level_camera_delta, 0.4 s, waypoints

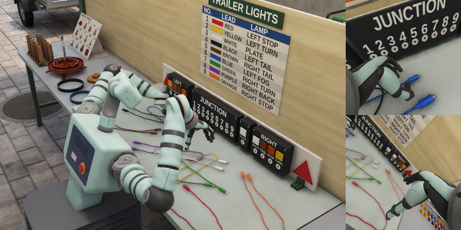R 91 776 1152, 0 100 0, 84 0 54, 81, tips 13 -10 103, 18 89 104, 3 90 105. L 78 1090 1785, 31 87 -38, -78 0 -63, 22, tips 13 -15 90, 14 -63 91, 5 -37 62. Base. Camera 1918, 0 50 87, 100 0 0

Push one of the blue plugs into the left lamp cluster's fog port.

R500500500 L501503498500500500499t500498500i500502500m500500500 B500500500
